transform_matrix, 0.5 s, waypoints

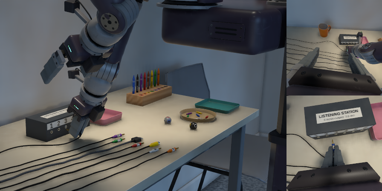R 444 160 28, 50 -1 -87, 12 -99 8, 7. L 305 303 232, 77 -6 -64, -8 -100 0, 94. Camera -483 948 447, 63 -73 -25, -75 -66 2
right matrix: 0.857 0.123 0.501 0.444 0.149 -0.989 -0.011 0.160 0.494 0.084 -0.865 0.028; gripper: 0.007
left matrix: 0.637 -0.082 0.767 0.305 -0.051 -0.997 -0.064 0.303 0.769 0.002 -0.639 0.232; gripper: 0.094

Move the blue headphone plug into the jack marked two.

right matrix: 0.856 0.126 0.501 0.449 0.149 -0.989 -0.005 0.172 0.494 0.079 -0.866 0.028; gripper: 0.000
left matrix: 0.635 -0.082 0.768 0.304 -0.052 -0.997 -0.064 0.303 0.770 0.000 -0.638 0.233
